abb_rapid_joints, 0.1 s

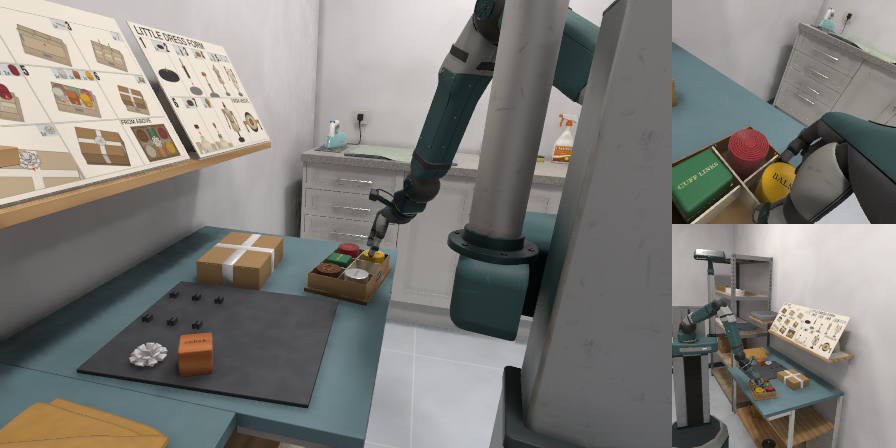R joints -45 52 107 -20 32, 458 439 78, -12 33 -94, 94 34 0, 38, tips 15 10 124, 15 82 125, 6 44 74. Torso joints 680. Base. Camera -500 186 439, 90 33 -30, 36 -93 6
MoveAbsJ [-44.8,51.6,107.1,-20.1,32.1], vmax, fine, tool0;
g_MoveTo 37.6;
Set_thumb [14.8,10.4,124.5];
Set_index [15.0,82.4,125.2];
Set_middle [6.2,43.5,73.7];
Set_torso [679.9];
Set_base [0.0,0.0,0.0];

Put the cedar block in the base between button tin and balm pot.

MoveAbsJ [-45.7,51.0,105.6,-15.9,24.1], vmax, fine, tool0;
g_MoveTo 37.9;
Set_thumb [14.5,10.4,124.5];
Set_index [15.1,82.6,125.2];
Set_middle [6.2,43.5,73.9];
Set_base [0.1,0.0,0.0];
